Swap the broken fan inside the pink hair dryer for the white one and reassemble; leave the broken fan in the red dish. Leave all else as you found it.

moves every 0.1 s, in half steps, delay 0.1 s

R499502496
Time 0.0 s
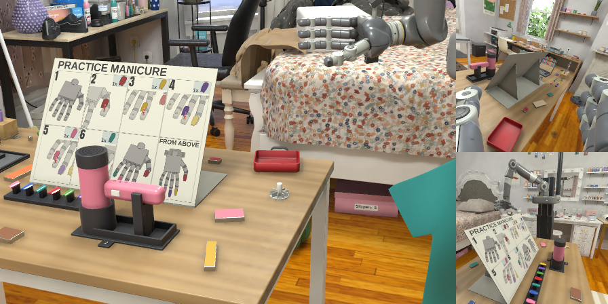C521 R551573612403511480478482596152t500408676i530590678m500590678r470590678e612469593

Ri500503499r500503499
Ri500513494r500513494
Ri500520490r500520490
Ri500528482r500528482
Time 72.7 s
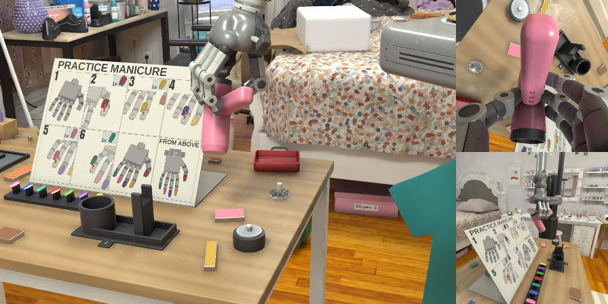C521 R498584540474597496407474472025t500474675i530523676m500522676r470532678e568434534

R557502546485532492500e523494533
R551506551486534494500i500492498m500493498e519498535
R544510555489534497500e516500537
R538512561492534500500
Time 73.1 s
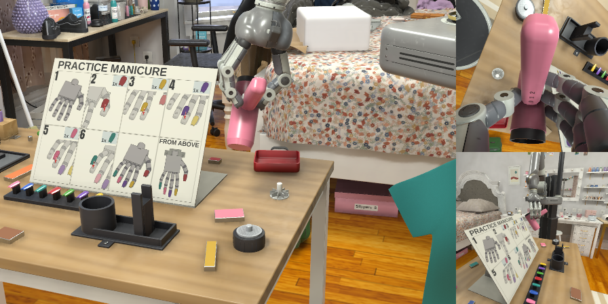C521 R509586551477597492403477500025t500474675i530523677m500522676r470532678e572433542

R532516566491534503500
R528518570490536504500
R526520572490536504500
R525518570491534505500
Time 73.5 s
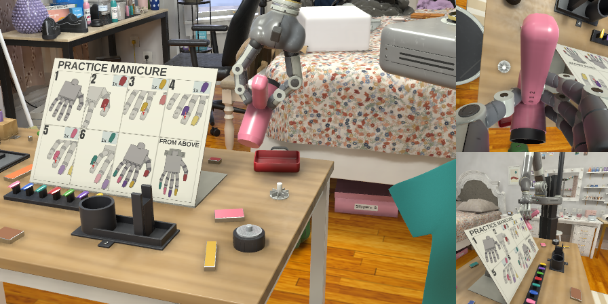C521 R515590566472596492407475528025t500474675i530523677m500522676r470532678e575435556

R526518569491534505500
R526518572490536504500
R525518570489536505500
R522518567488534508500i500492497r500482496
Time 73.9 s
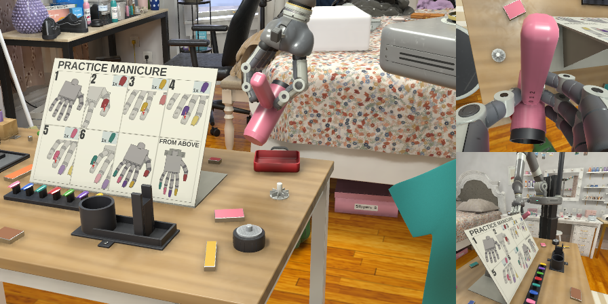C521 R519594580468594492417476551025t500474675i530523677m500522676r470532678e579439567

R523518566488534508500
R520516556488534508500
R509514544490532510500
R502512531493530510500
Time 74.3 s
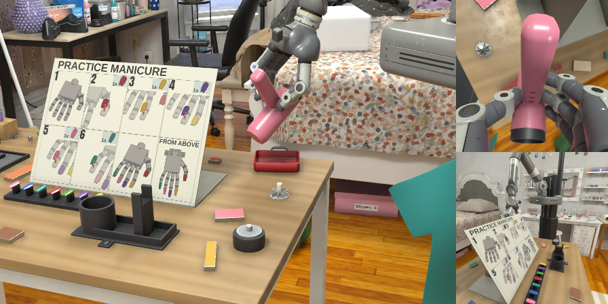C521 R523599594459591494437477575025t500474675i530523677m500522676r470532679e592447586

R499508517493524510500
R498504507494520508500
R496504504495520510500
R490504504494524514500e621596573
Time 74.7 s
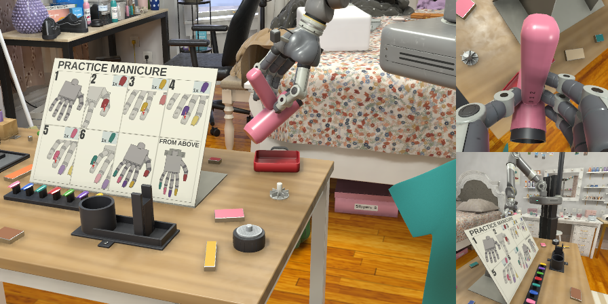C521 R522601597453588497453478585025t500474675i530523677m500522677r470532679e610458600

R487504507492528518500e615608564
R484506504491530520500
R483508499488530519500
R484508501487530521500
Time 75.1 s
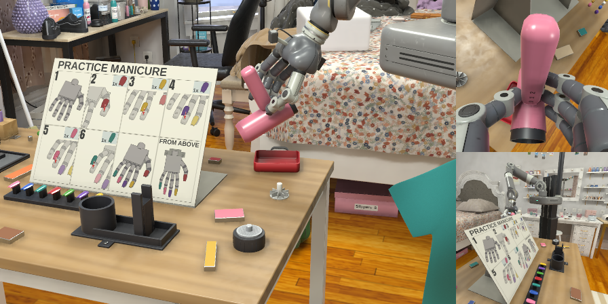C521 R519603598442582503476480595025t500474675i530523677m500522677r470532679e632482613

R486508502487528521500
R484508501487528521500
R484510501485526522500
R484512501487524524500e567644486
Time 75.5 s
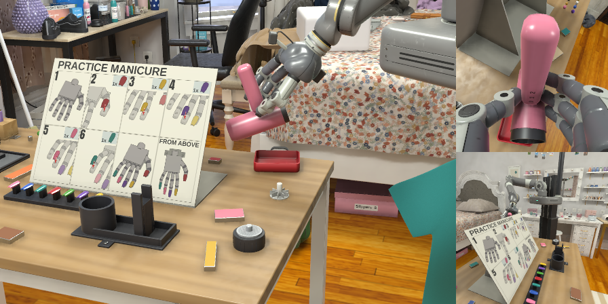C521 R515604599431572508500489599025t500474675i530523677m500522677r470532679e648510615

R487516501487522524500
R489524500489516527500
R489530500493512528500
R492530500499506525500
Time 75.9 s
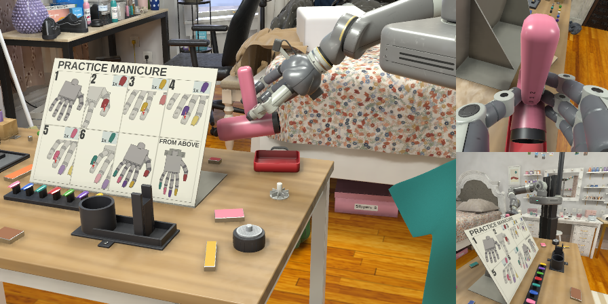C521 R512609600420559512515499599025t500474674i530523677m500522677r470532679e660541607

R494528497501502521500
R496522496501502516500
R499512496501500510500
R500506497
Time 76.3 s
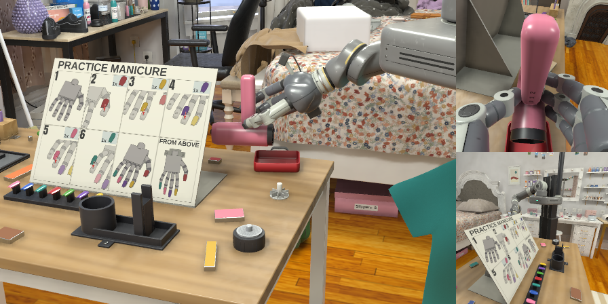C521 R510614599414549514516501599025t500474674i530523677m500522677r470532679e665556598

hold
hold
hold
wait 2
R500498500e497488508
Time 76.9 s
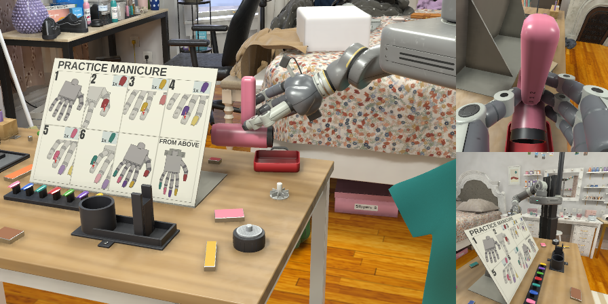C521 R510614599414549513516500599025t500474674i530523677m500522677r470532679e665556598

Re491468522
Re488458528
Re484456529
Re482456528
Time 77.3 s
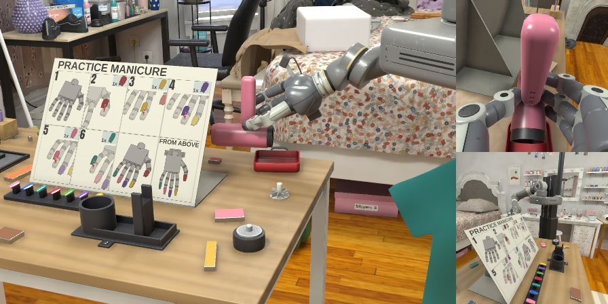C521 R510614599414549513516501599025t500474674i530523677m500522677r470532679e662548604

Re481456526
Re477458525
Re477456525
Re475456523
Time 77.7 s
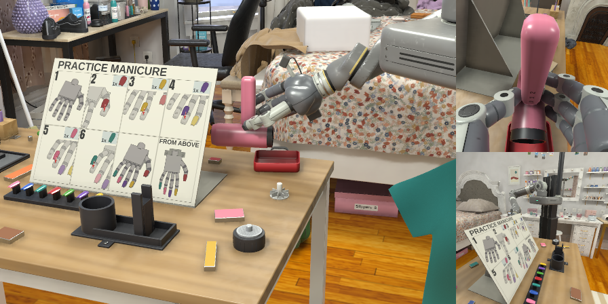C521 R510614600414549514516500599025t500474674i530523677m500522677r470532679e657538610

Re472454523
Re468456522
Re467456520
Re461452520
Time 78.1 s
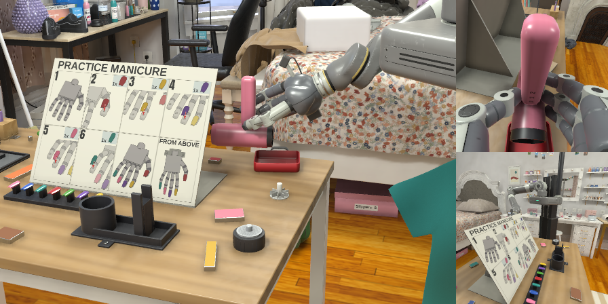C521 R510614599414549513516501599025t500474674i530523677m500522677r470532679e650528614

R500498500e457446521
Re453446520
Re450448517
R500496500501500501500e447450514
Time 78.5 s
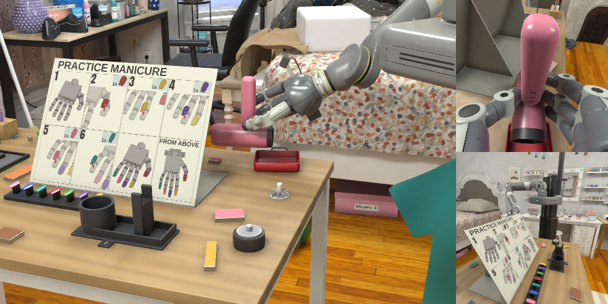C521 R510614600414549513516501599025t500474674i530523677m500522677r470532679e640517619

R503500500501500504500e466474507
R506504500501500507500
R511512500502500514500
R518518499505500523500
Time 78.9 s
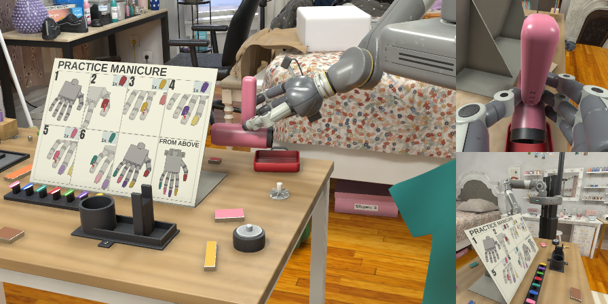C521 R511615600412545514516500599025t500474674i530523677m500522677r470532679e640518619

R521520499505500528500e573602467
R523520498505500531500e563596462
R523518495506500533500t500518493i500491496m500493497r500481494
R523514495506500533500
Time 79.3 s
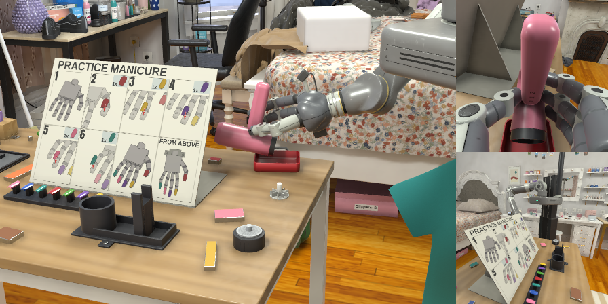C521 R515619600405528515516500599025t500474674i530523677m500522677r470532679e651535613

R520510495506500533500
R517508495506500530500
R514506495505500523500
R511502498504500516500
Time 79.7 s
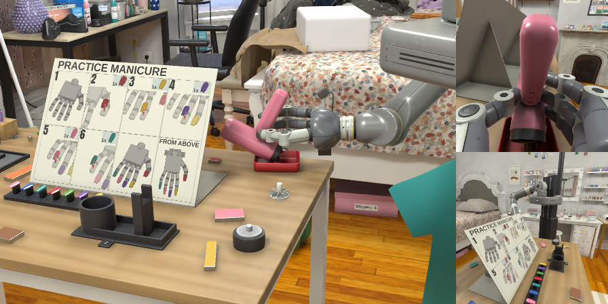C521 R520621599401502516516500599025t500474675i530522676m500521676r470532679e658553605

R507500499503500509500
R501500499
hold
R500498500499500501500
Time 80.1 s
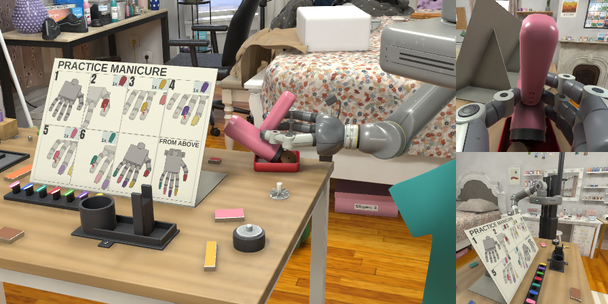C521 R521621598401496516516500599025t500473675i530522676m500521676r470532679e658555604

R491492503
R479482504500500497500
R470474503499500496500
R470474503499500496500
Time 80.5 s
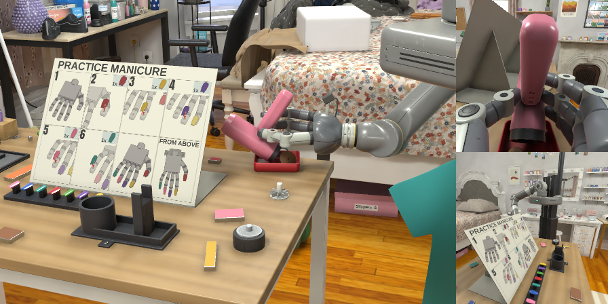C521 R518619599401497516516500599025t500473675i530522676m500521676r470532679e657554605

R479480504
hold
R500496500500500500500
hold
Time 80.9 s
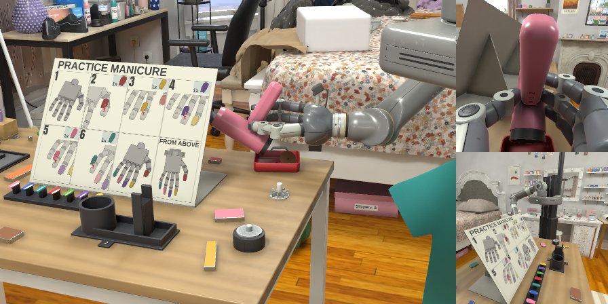C521 R514616599401499516516500599025t500473675i530522676m500521676r470532679e656552606

hold
R500498500500500497500
R499494501499500496500
R496486501499500490500
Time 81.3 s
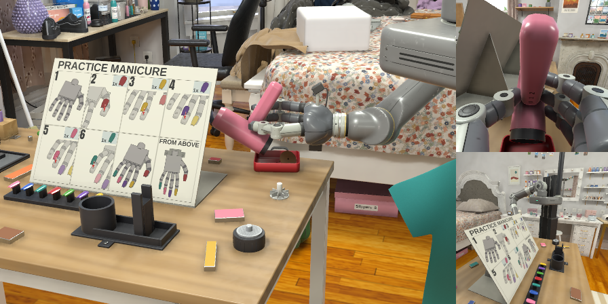C521 R514616599401501516516500599025t500473675i530522676m500521676r470532679e656551607

R494478500498500483500
R496472501496500476500
R496468501495498469500
R494468500493498466500
